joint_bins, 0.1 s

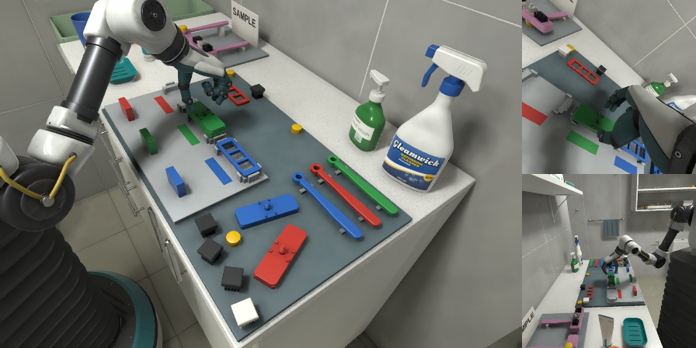R joints 8 13 119 -4 -94 27, 441 -326 93, -1 0 -100, 89 -45 0, 45, tips 15 17 124, 24 76 125, 7 77 125, -10 40 66, -22 39 59. Torso joints 449. Base. Camera -45 -690 485, 64 29 -71, 45 -89 4

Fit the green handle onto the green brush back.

124 149 125 146 135 139 96 128 124 129 128 128 129 129 128 129 128 128 129 128 128 128 128 128 128 128
